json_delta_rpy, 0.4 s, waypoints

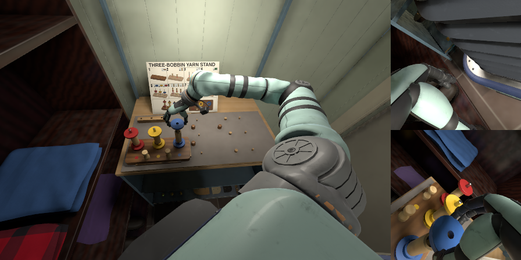R 427 -215 1018, 0 0 -100, 51 86 0, 51, tips 13 7 105, 20 69 105, 5 70 105. L 39 246 467, -25 13 -96, -85 44 28, 81, tips 13 10 103, 18 -89 104, 3 -90 105. Base. Head -36 48. Camera 85 -47 1436, 50 -39 -77, -58 -81 3

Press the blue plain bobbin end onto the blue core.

{"right": {"position": {"x": -0.7, "y": 0.3, "z": -14.1}, "rotation": {"roll": 0.0, "pitch": 0.2, "yaw": 0.1}, "grip": 0.44, "thumb": {"thumb_x": 1.0, "thumb_y": 19.5, "thumb_z": -2.1}, "index": {"index_x": -1.2, "index_y": -10.5, "index_z": -1.0}, "middle": {"middle_x": 0.0, "middle_y": -10.4, "middle_z": -1.9}}, "left": {"position": {"x": 0.1, "y": -0.1, "z": 0.0}, "thumb": {"thumb_x": 0.0, "thumb_y": -0.1, "thumb_z": 0.0}}, "base": {"forward": -0.1, "left": -0.1, "turn_left": 0.0}}
